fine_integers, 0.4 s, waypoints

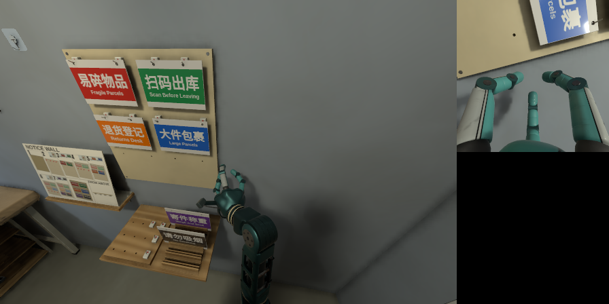R 56 512 369, -8 98 17, 68 -7 73, 38, tips 0 -27 153, 24 14 153, -24 14 153. Base. Head 86 33. Camera 36 89 734, 6 84 -54, 100 -7 0
5607,51169,36863,-5525,-16161,-18595,3796,0,-2727,15271,2370,1368,15306,-2356,1360,15288,0,0,0,15010,5761

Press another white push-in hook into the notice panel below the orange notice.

5607,51169,36463,-6126,-16182,-18171,3799,0,-2737,15270,2406,1327,15302,-2393,1320,15283,78,0,-4,15004,5762
